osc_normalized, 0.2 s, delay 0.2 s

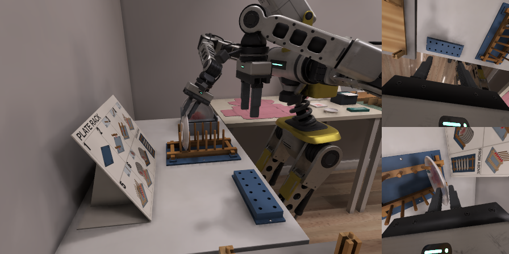R 491 -5 175, 52 -1 -85, 85 -1 52, 17. L 378 331 282, 0 0 -100, -8 -100 0, 61. Base. Camera 627 855 447, -16 -92 -35, -98 19 -3

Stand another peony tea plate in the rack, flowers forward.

[-0.058, -0.005, 0.083, 0.002, 0.001, -0.013, 0.68, 0.000, 0.000, 0.000, 0.000, 0.000, 0.000, -0.11, 0.000, 0.000, 0.000]
